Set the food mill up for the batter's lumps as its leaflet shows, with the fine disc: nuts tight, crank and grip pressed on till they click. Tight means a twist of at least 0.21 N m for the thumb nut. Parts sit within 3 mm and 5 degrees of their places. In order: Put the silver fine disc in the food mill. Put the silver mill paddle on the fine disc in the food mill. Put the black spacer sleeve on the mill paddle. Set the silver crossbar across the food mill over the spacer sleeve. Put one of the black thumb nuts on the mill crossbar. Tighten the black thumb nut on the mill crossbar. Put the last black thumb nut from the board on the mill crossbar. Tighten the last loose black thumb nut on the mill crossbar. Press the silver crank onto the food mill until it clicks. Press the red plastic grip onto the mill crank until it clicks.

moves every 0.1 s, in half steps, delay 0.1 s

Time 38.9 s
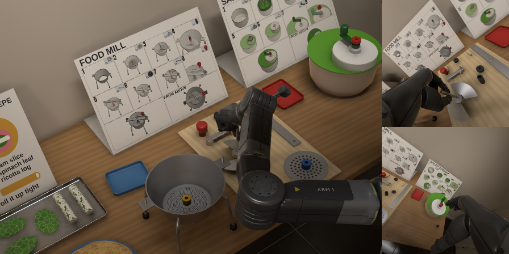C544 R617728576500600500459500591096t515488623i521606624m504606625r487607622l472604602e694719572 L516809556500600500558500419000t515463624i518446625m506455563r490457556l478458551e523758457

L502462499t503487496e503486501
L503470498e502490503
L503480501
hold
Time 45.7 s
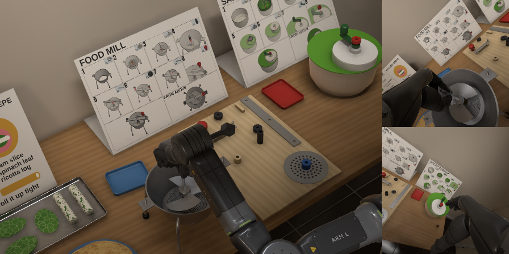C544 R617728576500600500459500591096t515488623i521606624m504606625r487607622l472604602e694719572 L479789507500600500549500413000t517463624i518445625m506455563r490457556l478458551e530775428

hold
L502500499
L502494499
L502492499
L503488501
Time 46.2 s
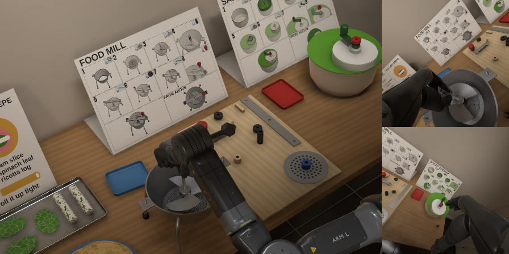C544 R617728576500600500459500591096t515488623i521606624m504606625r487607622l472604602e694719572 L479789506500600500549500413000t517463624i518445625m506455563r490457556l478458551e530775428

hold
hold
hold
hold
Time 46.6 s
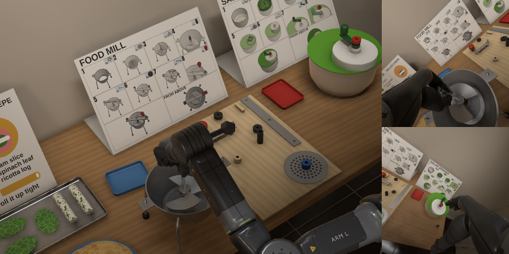C544 R617728576500600500459500591096t515488623i521606624m504606625r487607622l472604602e694719572 L479788507500600500549500413000t517463624i518445625m506455563r490457556l478458551e530774429

Lt501489497i501513495
hold
hold
L504498500
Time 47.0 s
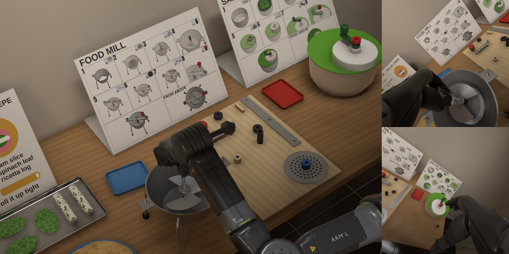C544 R617728576500600500459500591096t515488623i521606624m504606625r487607622l472604602e694719572 L479788507500600500549500413000t517464624i517446625m506455563r490457556l478458551e530774429

hold
L503498498
L503500498
L504504500
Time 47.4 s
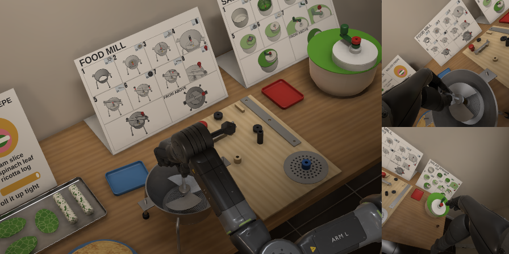C544 R617728576500600500459500591096t515488623i521606624m504606625r487607622l472604602e694719572 L480788507500600500549500413000t517464624i517446625m506455563r490457556l478458551e530774429

L503504501
L502506499
hold
hold
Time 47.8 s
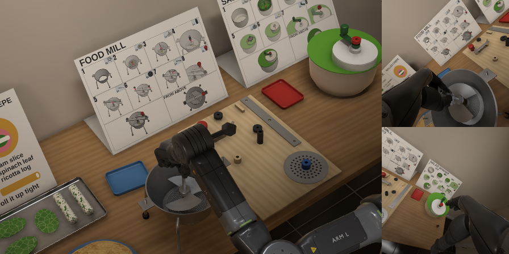C544 R617728576500600500459500591096t515488623i521606624m504606625r487607622l472604602e694719572 L480789507500600500549500413000t517463624i517446625m506455563r490457556l478458551e530775428

L502500499
L502496499
L502492499
L502488499t500488496
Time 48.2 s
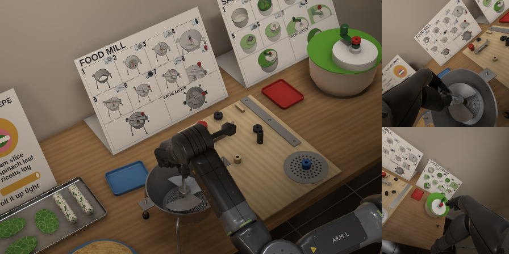C544 R617728576500600500459500591096t515488623i521606624m504606625r487607622l472604602e694719572 L480789506500600500549500413000t517464624i517446625m506455563r490457556l478458551e530775428

hold
hold
hold
hold
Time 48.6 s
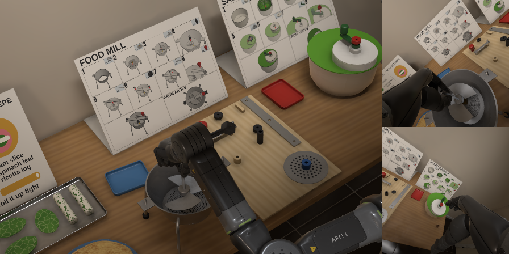C544 R617728576500600500459500591096t515488623i521606624m504606625r487607622l472604602e694719572 L480788506500600500549500413000t516464624i517446625m506455563r490457556l478458551e530774429

L504496500
hold
L506498499
L506498499
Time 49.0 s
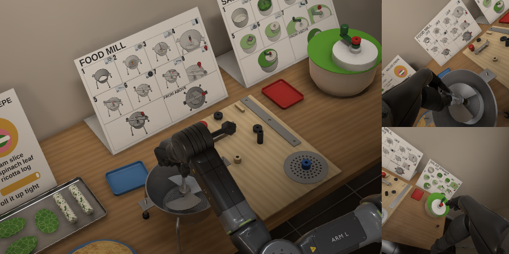C544 R617728576500600500459500591096t515488623i521606624m504606625r487607622l472604602e694719572 L480788506500600500549500413000t516464624i517446625m506455563r490457556l478458551e530774429

L506498499
hold
L504500500
L503502498
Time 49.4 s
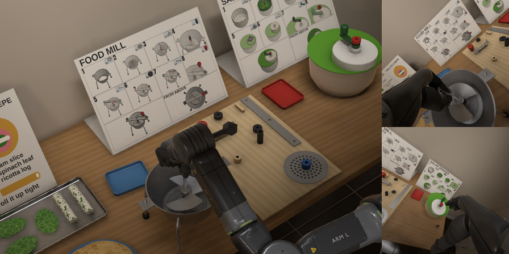C544 R617728576500600500459500591096t515488623i521606624m504606625r487607622l472604602e694719572 L480788506500600500549500413000t516464624i517446625m506455563r490457556l478458551e530775428

L503504498
L502504499
L503502501
hold
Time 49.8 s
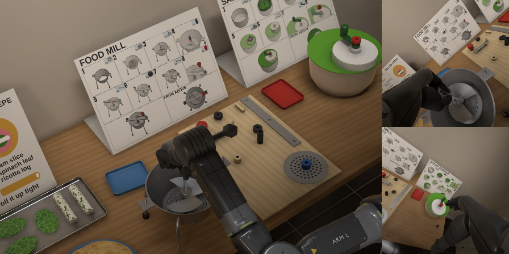C544 R617728576500600500459500591096t515488623i521606624m504606625r487607622l472604602e694719572 L480790506500600500549500413000t516464624i517446625m506455563r490457556l478458551e530775428

hold
hold
L502502499
L502510499
L502514499
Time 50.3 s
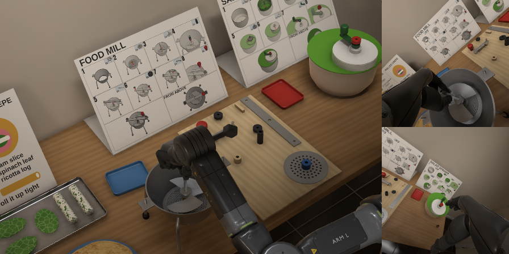C544 R617728576500600500459500591096t515488623i521606624m504606625r487607622l472604602e694719572 L480790506500600500549500413000t516464624i517446625m506455563r490457556l478458551e531775427

L503512501
hold
hold
hold
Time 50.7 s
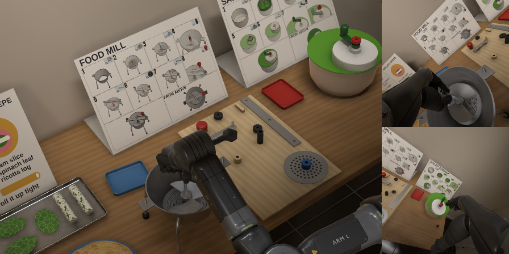C544 R617728576500600500459500591096t515488623i521606624m504606625r487607622l472604602e694719572 L480793507500600500549500413000t516464624i517446625m506455563r490457556l478458551e531776427

L502498499t500489496i501509496
Lt499501501i500494502m500503511r499500503l501501501
Lt499519503i500479503m499496536r500507523l503506512
Lt499534502i501459501m498463558r498485556l503502538
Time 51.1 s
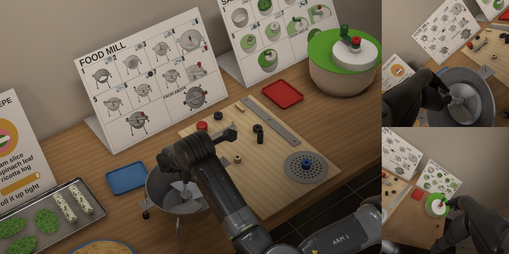C544 R617728576500600500459500591096t515488623i521606624m504606625r487607622l472604602e694719572 L480793506500600500549500413000t516464625i516442626m506458569r490458558l478459552e531776427

Lt500539499i503461498m496440548r497445562l497472554
Lt500529497i505476497m496447524r497431540l488436539
Lt500518497i504486497m502470504r499450510l491438513
Lt500510498i502494499m502488500l498463495
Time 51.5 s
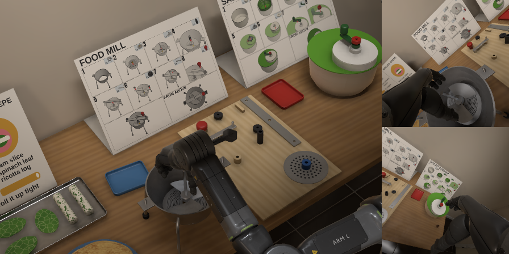C544 R617728576500600500459500591096t515488623i521606624m504606625r487607622l472604602e694719572 L480793506500600500549500413089t515506625i520401626m502402626r487405624l472419610e531776427

Li501495499r500494498l501487495
hold
L503486501
L503472501
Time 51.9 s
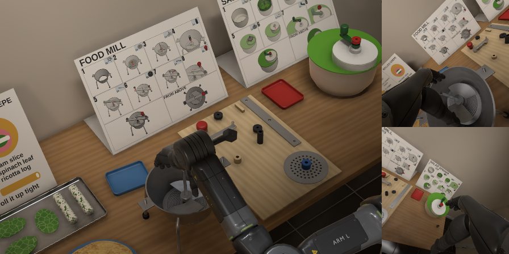C544 R617728576500600500459500591096t515488623i521606624m504606625r487607622l472604602e694719572 L480793506500600500549500413096t515512623i521395625m504394626r487394621l472397603e531776427

L507446503
L510424508t500494502i500502501m500501500r500503500l500502501
L513434513t500493502i500505501m500505500r500506500l500503502
L517460516t500492501i500507501m500506500r500507500l500504502
